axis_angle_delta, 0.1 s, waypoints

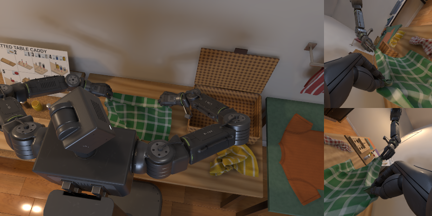R 456 -168 241, 23 34 -91, -8 94 33, 0, tips 13 32 105, 17 42 106, 7 41 106, -10 38 102, -23 40 92. L 457 103 241, 23 -35 -91, 9 94 -34, 0, tips 10 -32 105, 17 -40 105, 2 -41 106, -11 -38 102, -24 -40 92. Base. Camera -160 -248 1420, 45 6 -89, 14 -99 1

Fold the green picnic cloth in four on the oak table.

right position: 3.4 0.0 -2.8; rotation: -0.48 -0.87 -0.15 1.2; thumb: 0.3 2.9 -1.5; index: -0.1 -1.5 -0.7; middle: -0.3 -0.8 -0.4; ring: 0.0 0.0 0.0; little: 0.0 0.1 0.0
left position: 3.3 0.0 -2.8; rotation: 0.46 -0.89 0.01 1.2; thumb: 0.7 -2.8 -1.3; index: -0.1 1.3 -0.6; middle: 0.2 0.8 -0.4; ring: 0.0 -0.1 0.0; little: 0.0 -0.1 0.0
base: 0.0 0.0 0.0
